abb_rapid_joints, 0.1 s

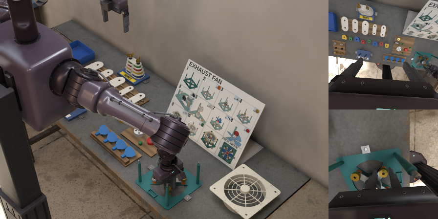R joints 55 77 -105 107 -44 -20 32, 295 -366 40, 0 0 -100, -99 16 0, 31. L joints 136 20 -124 90 -75 42 153, 510 114 467, 0 0 -100, 0 -100 0, 110. Torso joints 925. Base. Camera -576 -1173 1452, 55 52 -65, 68 -73 -1
T_ROB_R: MoveAbsJ [55.1,76.7,-104.7,107.0,-43.8,-20.1,31.7], vmax, fine, tool0;
T_ROB_R: g_MoveTo 30.9;
T_ROB_L: MoveAbsJ [135.7,19.8,-123.7,90.4,-75.0,42.1,153.3], vmax, fine, tool0;
T_ROB_L: g_MoveTo 110.0;
Set_torso [924.5];
Set_base [0.0,0.0,0.0];

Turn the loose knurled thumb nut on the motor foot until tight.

T_ROB_R: MoveAbsJ [55.3,76.7,-104.9,106.9,-43.8,-20.0,24.7], vmax, fine, tool0;
T_ROB_R: g_MoveTo 0.0;
Set_base [-0.1,-0.1,0.0];
